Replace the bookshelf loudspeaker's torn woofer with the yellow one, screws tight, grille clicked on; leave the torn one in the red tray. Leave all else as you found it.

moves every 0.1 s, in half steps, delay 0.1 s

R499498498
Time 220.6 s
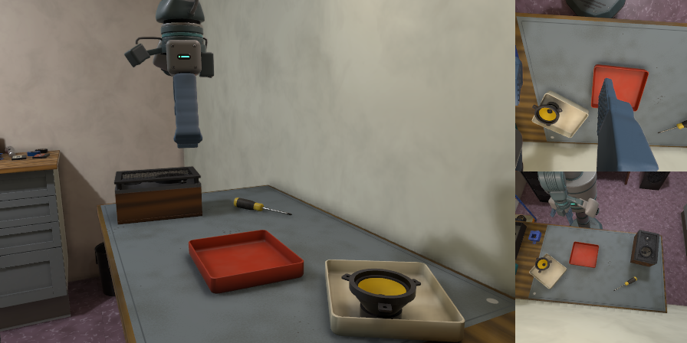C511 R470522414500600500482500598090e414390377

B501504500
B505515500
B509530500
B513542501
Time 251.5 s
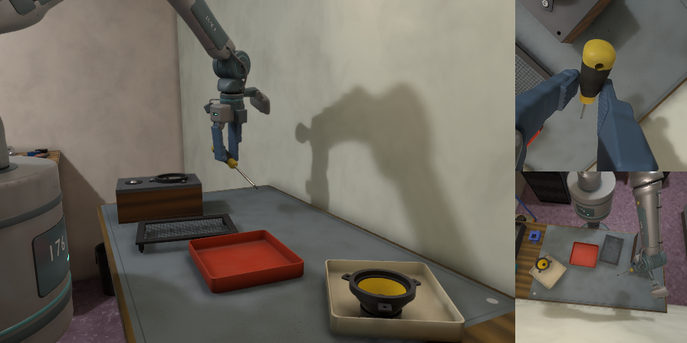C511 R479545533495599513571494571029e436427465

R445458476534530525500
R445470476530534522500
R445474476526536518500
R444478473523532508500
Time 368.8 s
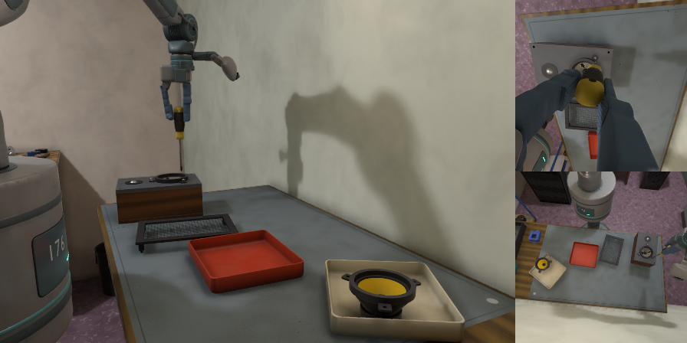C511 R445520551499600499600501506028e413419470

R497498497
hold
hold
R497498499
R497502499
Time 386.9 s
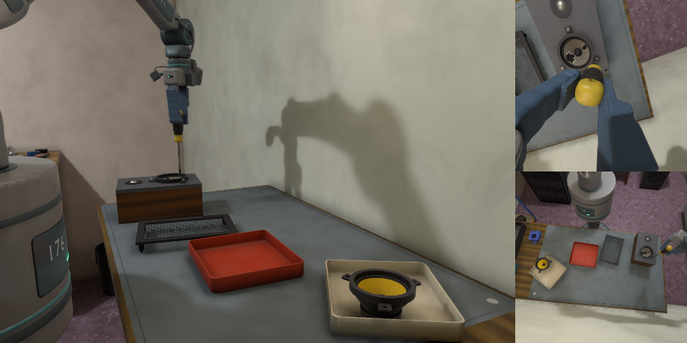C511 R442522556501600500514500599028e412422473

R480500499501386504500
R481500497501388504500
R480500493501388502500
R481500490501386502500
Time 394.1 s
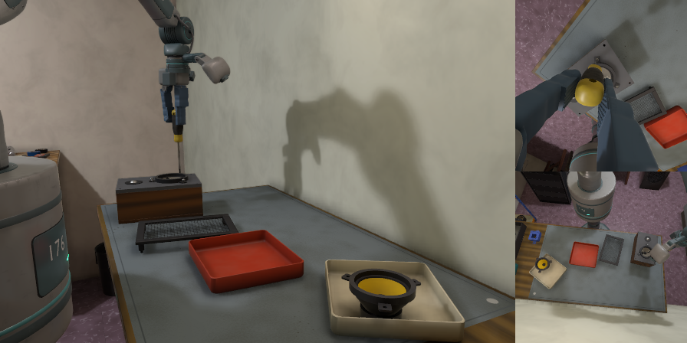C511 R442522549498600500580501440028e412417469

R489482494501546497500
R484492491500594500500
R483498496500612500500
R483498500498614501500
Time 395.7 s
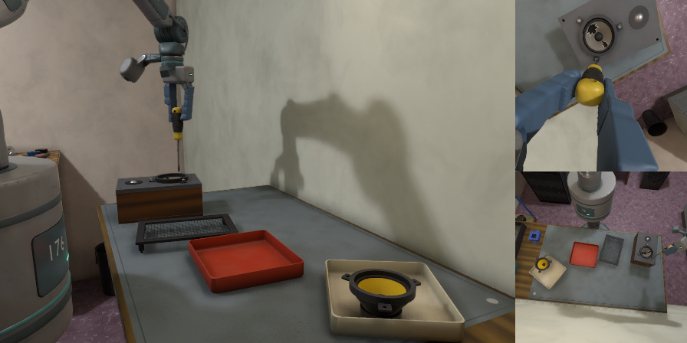C511 R438521556499600500413499550028e410420472

R513498501499614498500
R514496497499616498500
R514496492500616500500
R513496489500614500500
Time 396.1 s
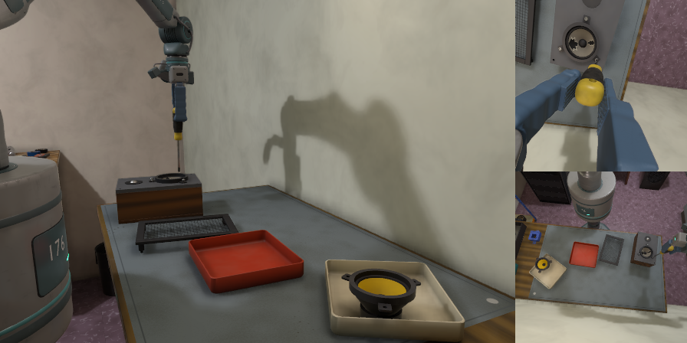C511 R441521556499600500483500599028e412422473

R512496487499614498500
R507498486499606498500
R503504490499558498500
R499508496499510498500
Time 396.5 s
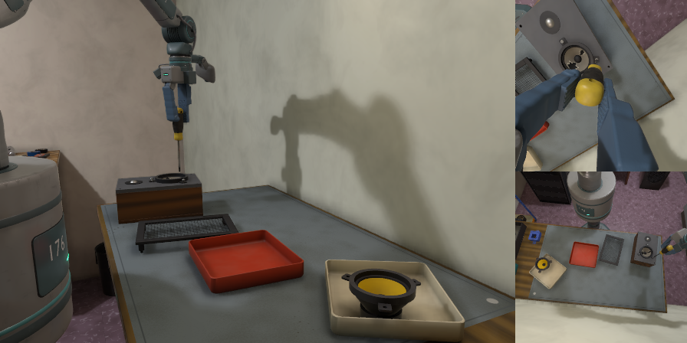C511 R444521554499600501554500584028e413420471

R497506499500494500500
R497500499
hold
hold
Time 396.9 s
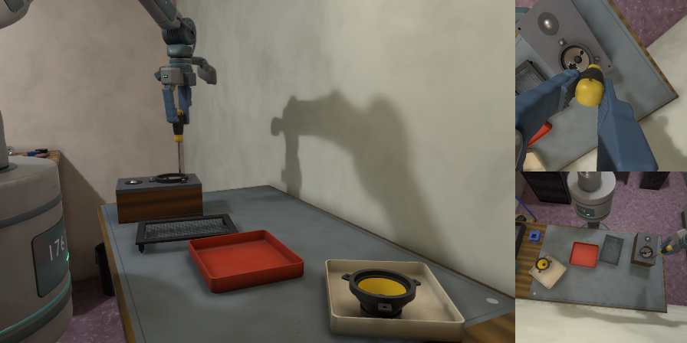C511 R444522554500600500558500582028e413421472

R491500504500452500500
R487500510500402500500
R482500509500386500500
R480500504501386502500
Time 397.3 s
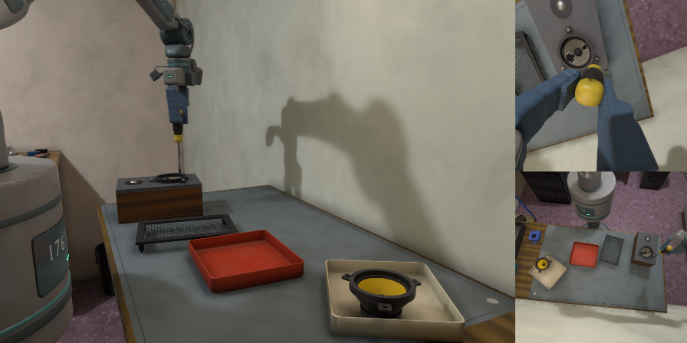C511 R442522556501600499514501599028e412422473

R480500499501386504500
R481500495501386504500
R480500493499386503500
R481500490499386503500
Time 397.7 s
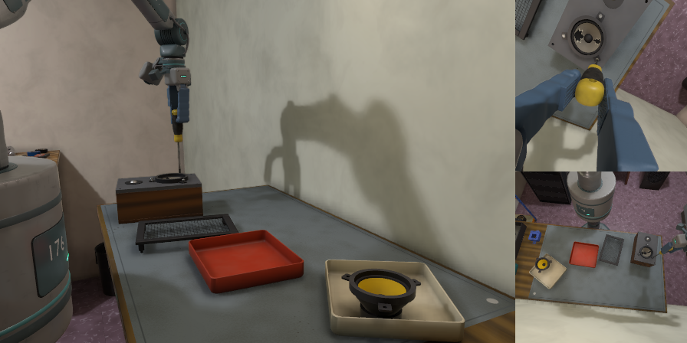C511 R439522556501600501434500575028e410421473

R486500486499386503500
R489500483499386503500
R491500482499386503500
R494500481498386501500
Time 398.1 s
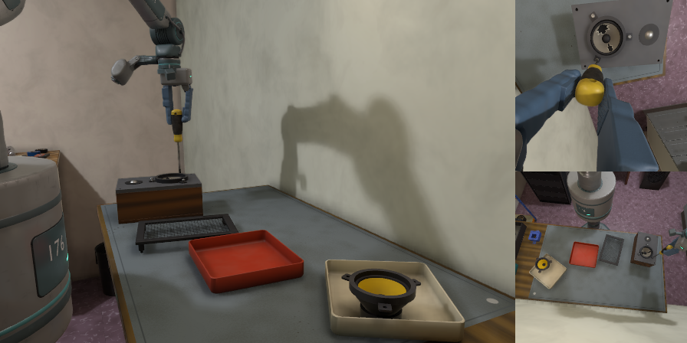C511 R436522554501600501400501498028e409419471

R498500479498386501500
R501500480498386501500
R506500483497386499500
R507498484497386499500
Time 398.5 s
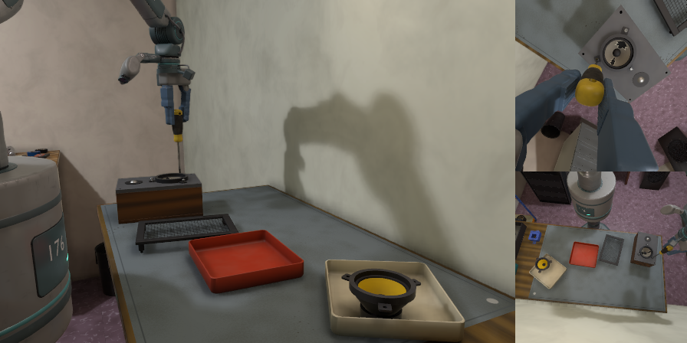C511 R437522551500600502437501422028e409416469

R509498486499386498500
R513500489499386498500
R514498492499386498500
R516498496499386498500
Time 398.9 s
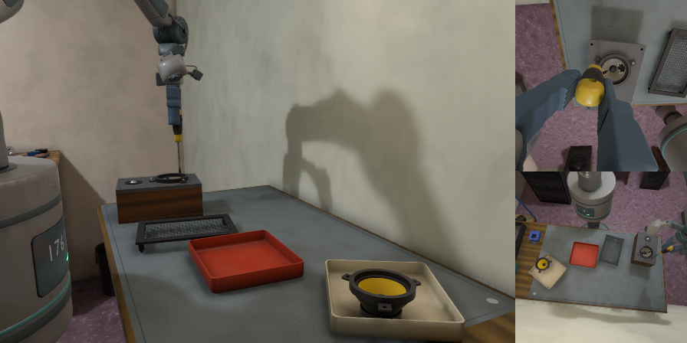C511 R439522549499600500519501402028e411416468

R514498499501388497500
R512498502503396497500
R504490500501434497500
R499482496501480497500
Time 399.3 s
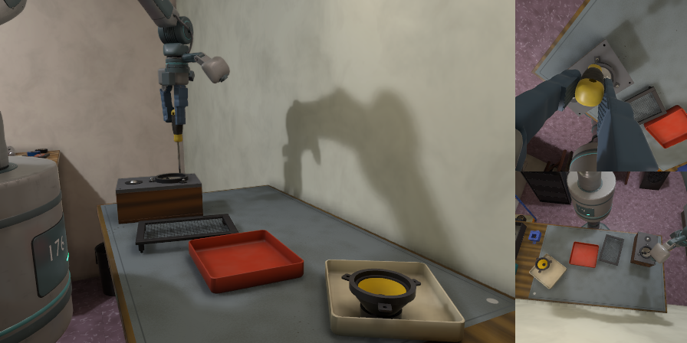C511 R442522549499600500583501445028e412417469

R493482494501516497500
R493490494502532499500
R497496497500524500500
hold
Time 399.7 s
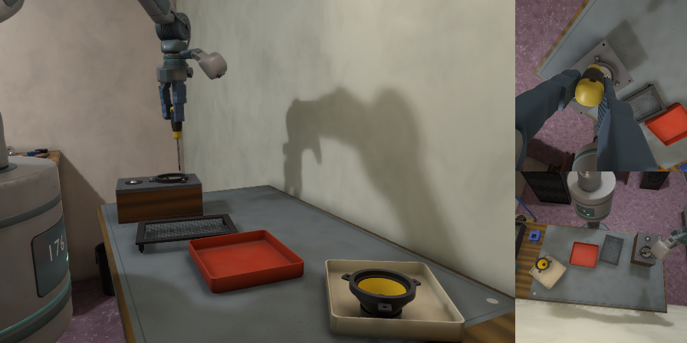C511 R441520549500600500577500436028e411415468

hold
R497496497
hold
hold
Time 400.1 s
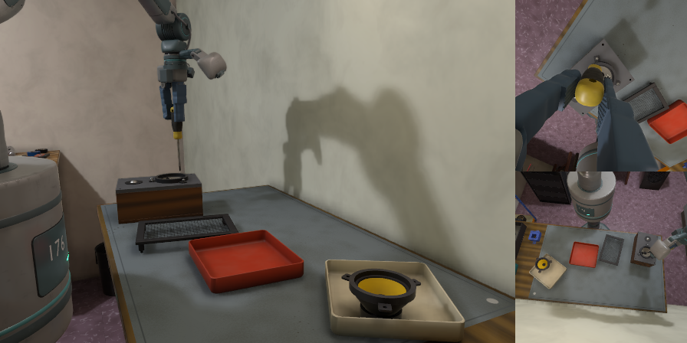C511 R441520549500600500576500435028e411416468

R492498497500546500500
R485498495500592500500
R481496497500608500500
R483496500498608501500
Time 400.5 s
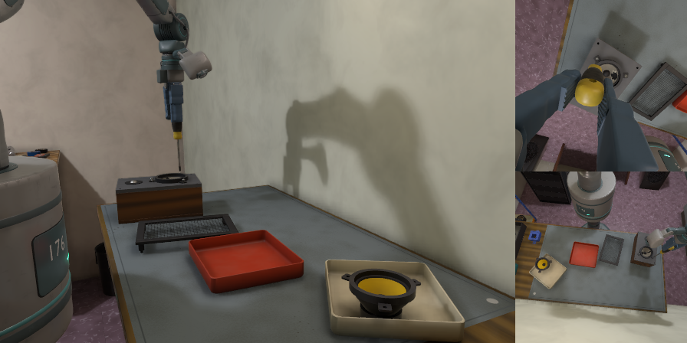C511 R440520548500600500540500408028e411415467

R486498503499608503500
R488498507499608503500
R488496509500608500500
R489496511500608500500
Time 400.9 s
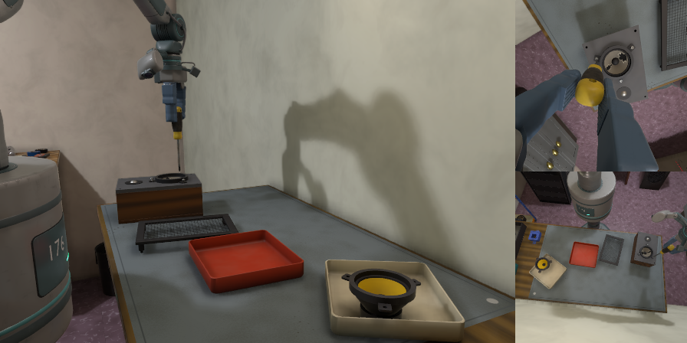C511 R437520550499600500460499409028e410416468

R492496512500608500500
R498498512501608502500
R501498513501608502500
R504498511500610500500
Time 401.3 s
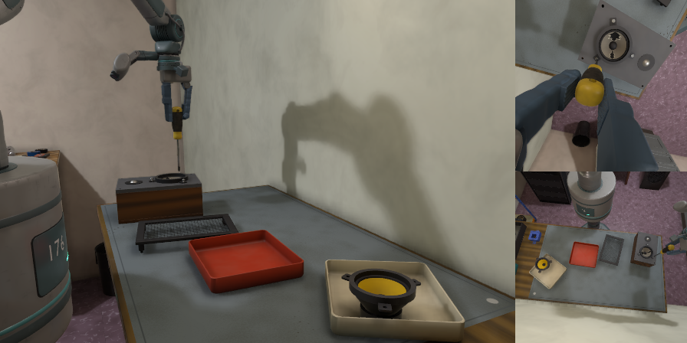C511 R436520553499600500405499468028e409417470

R506496510500610500500
R507496508500608500500
R511496506500608500500
R512498504500608500500
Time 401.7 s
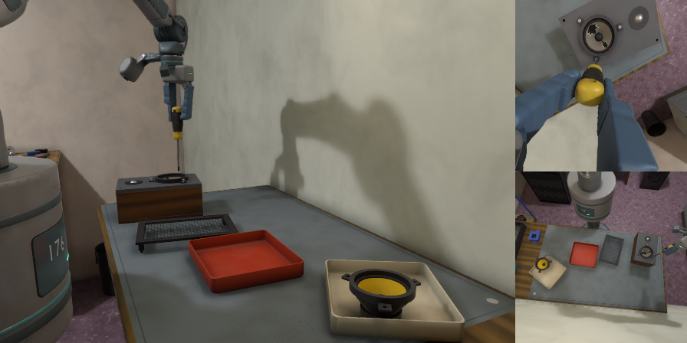C511 R438520556499600500413499549028e410420472

R513498499499608498500
R514496497499608498500
R513496495501608497500
R512496491502610499500
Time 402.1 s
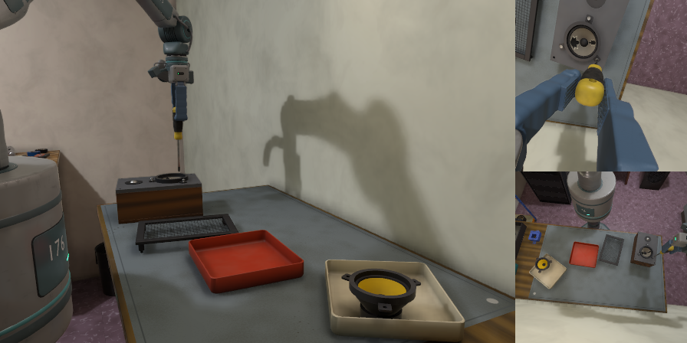C511 R441520556499600500467500594028e412421473

R510496487500610500500
R508498488499600498500
R503500492499562498500
R499502496
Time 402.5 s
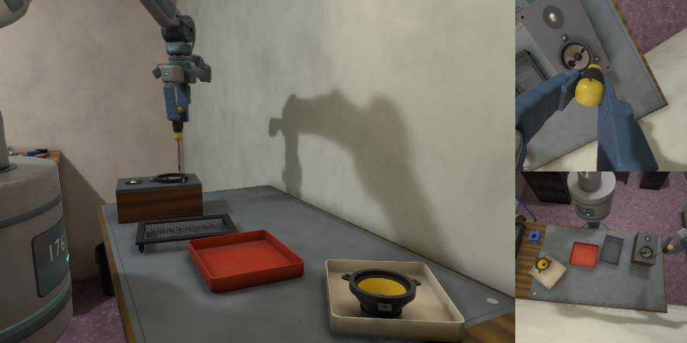C511 R444521555500600501551500586028e413421472

R499506496500502500500
R499508496
hold
hold
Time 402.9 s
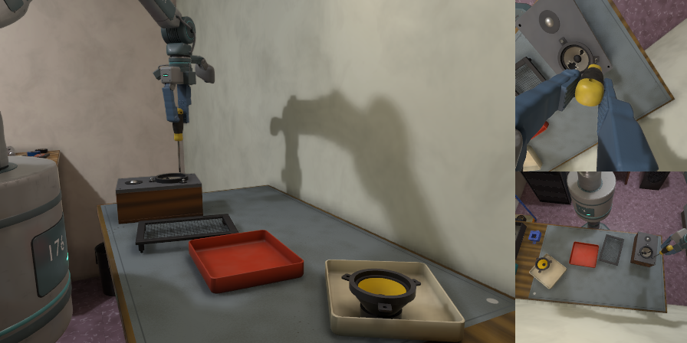C511 R444521554500600501554499584028e413421472

R497496497
R499490496
R499488496500500500500
R499492496500502500500
hold
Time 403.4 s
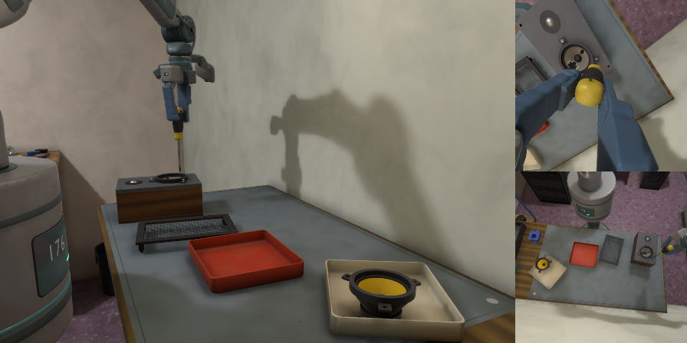C511 R444521554500600500554500584028e413420471

R497496497
R497496497
hold
hold
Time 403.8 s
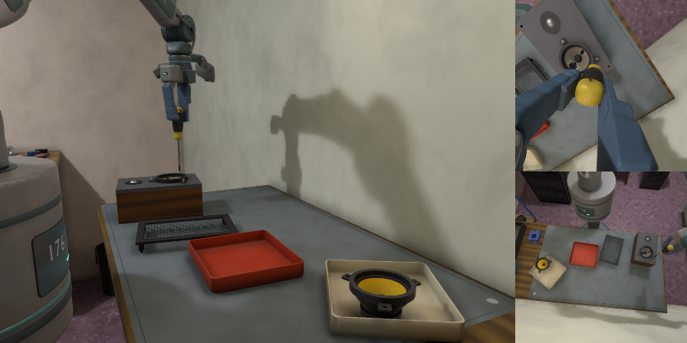C511 R444520554500600500555500584028e413420471

R499498496
R499500496
R499502496
R499504498
R499504498
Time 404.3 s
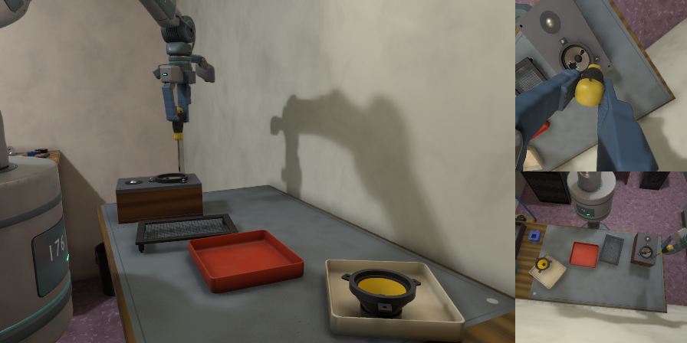C511 R444521554500600500555500584028e413420471

R499504496
hold
hold
R493500503500452500500
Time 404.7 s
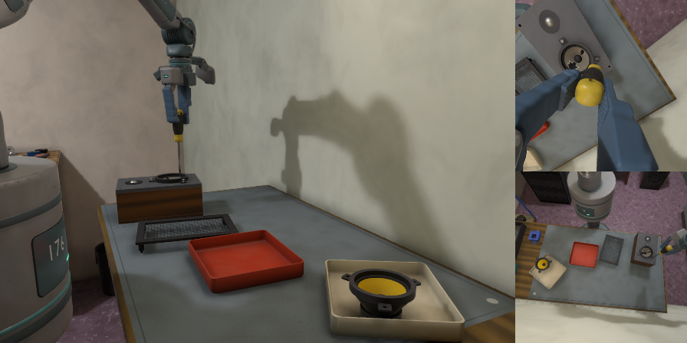C511 R444522554500600500555500584028e413421472

R487500510500404500500
R482500509500388500500
R480500504501388502500
R480500499501386504500
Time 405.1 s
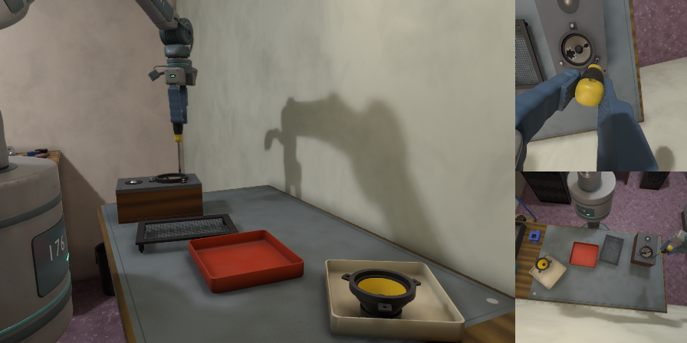C511 R442522556501600499501501600028e412422473

R479500495501386504500
R480500493500386504500
R481500490499386503500
R483500485499388503500
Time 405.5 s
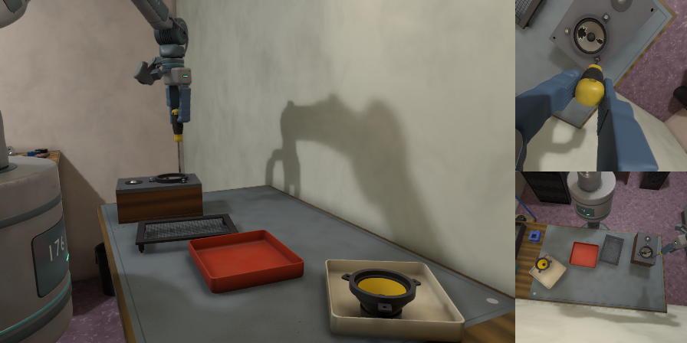C511 R439522556501600501425500566028e410421473

R489500483499388503500
R492500480499386503500
R494500481499386503500
R498500479498386501500
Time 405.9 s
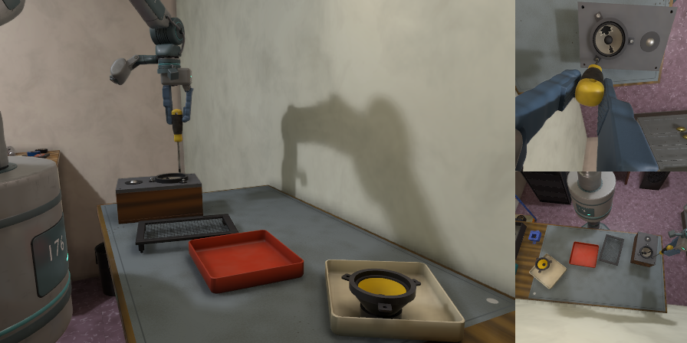C511 R436522554500600501401501486028e409418471

R501500480498388501500
R503500481498388501500
R507500484497386499500
R509498486499386498500
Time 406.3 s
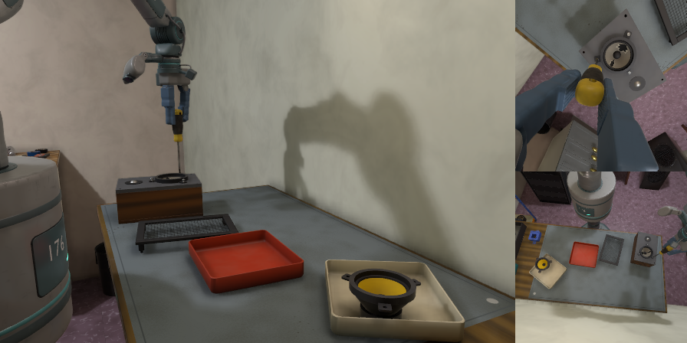C511 R437522551499600501437501422028e410416469

R513498489499386498500
R514498492499388498500
R515498494502388499500
R514498499502388499500
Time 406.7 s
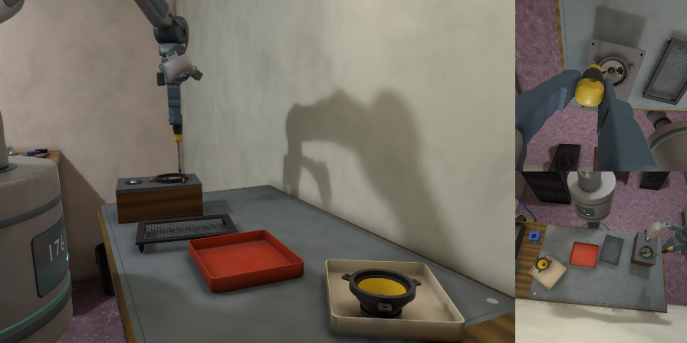C511 R440522549499600500529500404028e411416468

R512496502501396497500
R504488500501434497500
R497480497
R496480495
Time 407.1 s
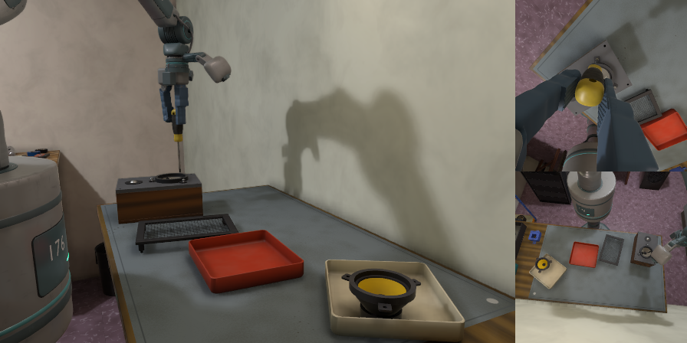C511 R442522549499600500585501447028e412417469

hold
hold
hold
R497482497
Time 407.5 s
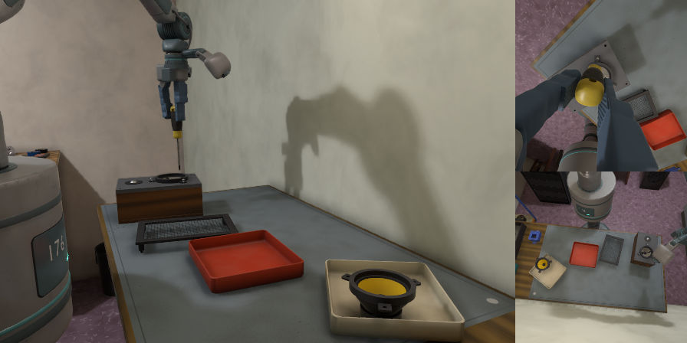C511 R442519549500600500585500447028e412416468

R496468495503504501500
R493462494506514504500
R492464490509526507500
R487466488515536511500
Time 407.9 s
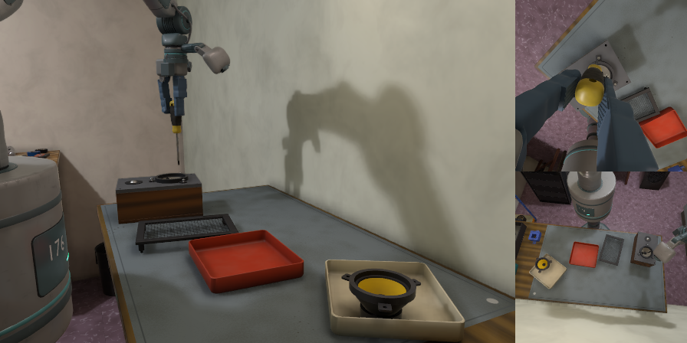C511 R442516549499600501584502445028e411413465

R483472485519546514500
R483476485519552516500
R483480485518556519500
R483482483518556519500
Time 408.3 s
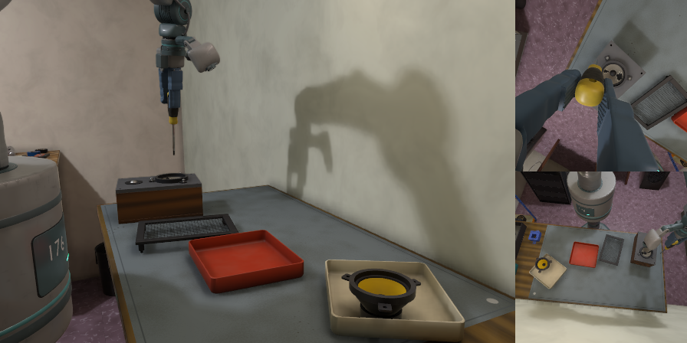C511 R439510546492599515563516424028e410405456

R484484483516556519500
R483484483516558519500
R483488483514558518500
R484490481514558518500
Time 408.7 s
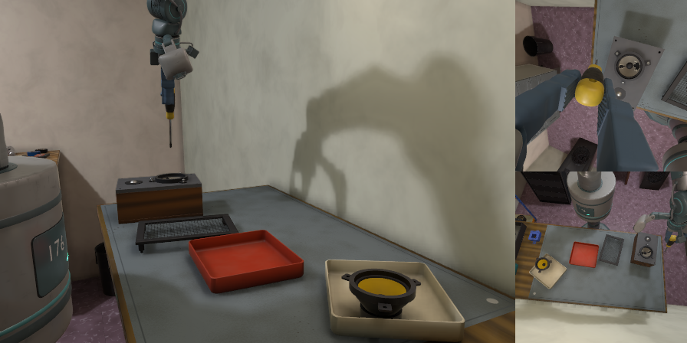C511 R435506543489593535515536408028e408398446

R484490481514556518500
R484490476513556516500
R483490474514558514500
R480490471517558510500
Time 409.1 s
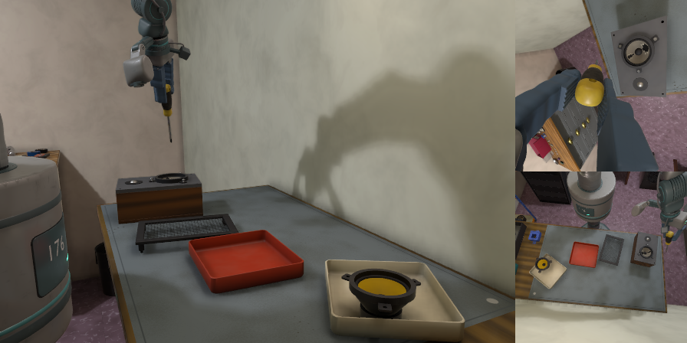C511 R432505540494588547475544414028e404392438

R479488468518558508500
R476490467520558507500
R475496465524556507500
R474502463528554510500
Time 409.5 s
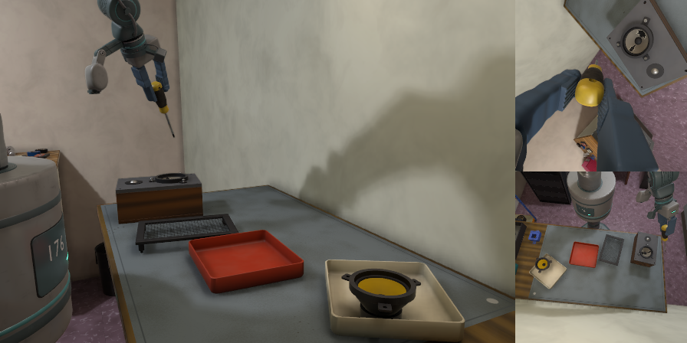C511 R428503533514580559434552446028e396388429

R474506463529552512500
R474508467530552516500
R475510469531552518500
R477512470531550518500
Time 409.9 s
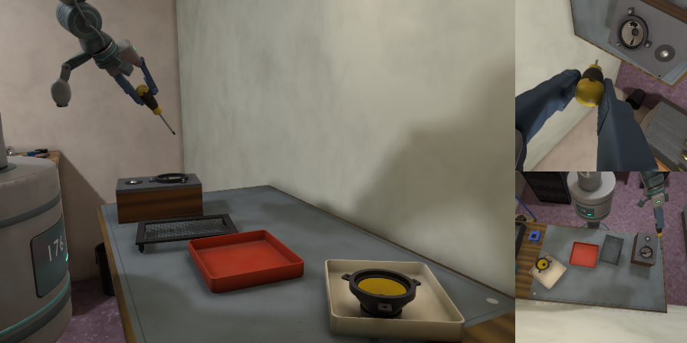C511 R422505526533568566415551489028e391386426

R477512470533550517500
R480510471534550516500
R481512469534550515500
R481520469530548512500
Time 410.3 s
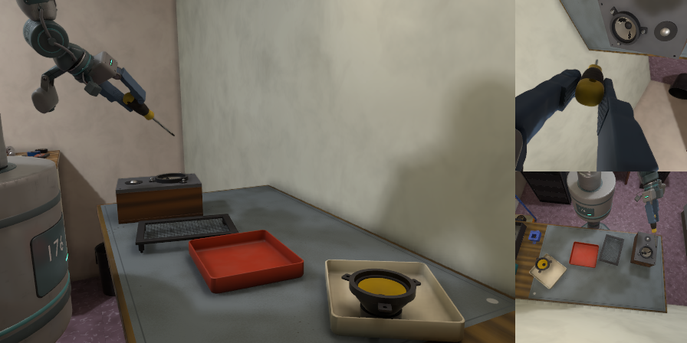C511 R418508520550557565413536535028e385388432

R482532471528546506500
R483550472526542500500
R484568472521538494500
R486584471517534489500
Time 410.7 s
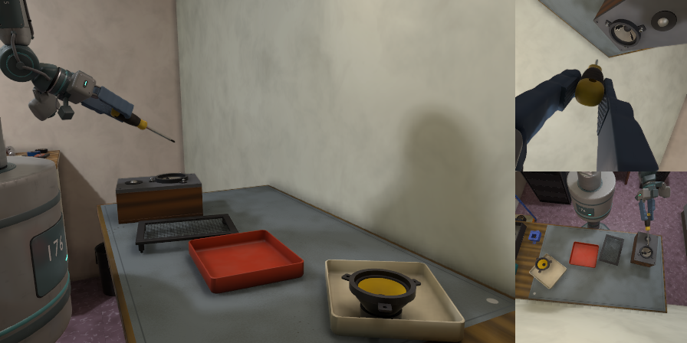C511 R414516514569547555431520569028e375396447

R484594472516530485500
R485598474517526483500
R485600474520524479500
R488600475524524480500
